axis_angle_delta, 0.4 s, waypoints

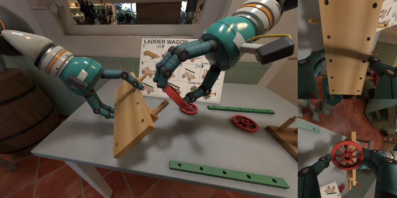R 372 -68 941, -13 70 -70, -14 69 71, 72, tips 0 -46 145, 12 43 146, -12 43 146. L 430 52 879, 15 -70 -70, 14 -69 71, 98, tips 0 58 146, 12 -57 147, -12 -57 147. Base. Head -3 36. Camera 196 -4 1048, 81 -4 -58, -5 -100 0

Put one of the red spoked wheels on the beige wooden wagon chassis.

right position: -1.2 0.9 -0.8; rotation: -0.95 -0.32 0.05 1.2; gripper: 5.7; thumb: 0.0 2.8 -0.5; index: 0.0 -2.4 -0.4; middle: 0.0 -2.4 -0.4
left position: 0.0 0.0 0.1; rotation: 0.03 -0.34 -0.94 0.8; gripper: 8.3; thumb: 0.0 -2.9 -0.1; index: 0.0 2.6 0.0; middle: 0.0 2.6 0.0
head: -0.9 -0.5
